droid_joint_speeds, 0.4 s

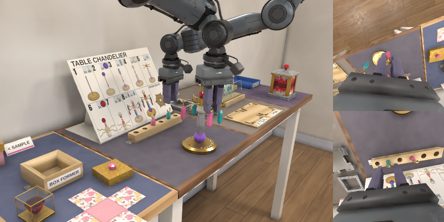R joints 16 -8 -19 58 5 -76 16, 484 -74 111, -1 1 -100, 2 100 1, 31. L joints 43 27 -98 110 -74 -49 135, 216 88 182, 0 0 -100, 54 84 0, 17. Torso joints 786. Base. Camera -203 854 483, 57 -75 -34, -79 -61 3

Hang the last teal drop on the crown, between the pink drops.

[0.04, -0.02, 0.02, -0.10, 0.00, 0.06, 0.01, 0.67, -0.01, -0.16, -0.02, -0.14, 0.01, 0.00, -0.06, 0.90, 0.000, 0.000, 0.000, 0.000]
